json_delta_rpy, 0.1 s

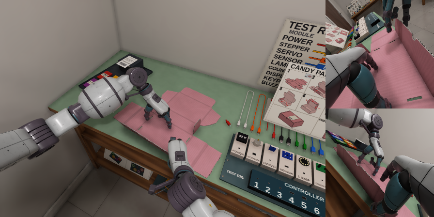R 593 -37 858, 41 22 -89, 79 39 46, 46, tips 21 13 153, 21 104 154, 9 54 93. L 743 114 821, 0 0 -100, -4 100 -1, 69, tips 22 3 153, 21 -118 154, 9 -54 91. Base. Camera 204 -183 1558, 62 31 -72, 46 -89 1

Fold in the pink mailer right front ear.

{"right": {"position": {"x": 12.1, "y": -7.0, "z": 2.7}, "rotation": {"roll": -0.3, "pitch": -0.3, "yaw": 3.5}, "grip": 0.40, "thumb": {"thumb_x": -2.2, "thumb_y": 0.7, "thumb_z": -0.2}}, "left": {"grip": 0.56}}
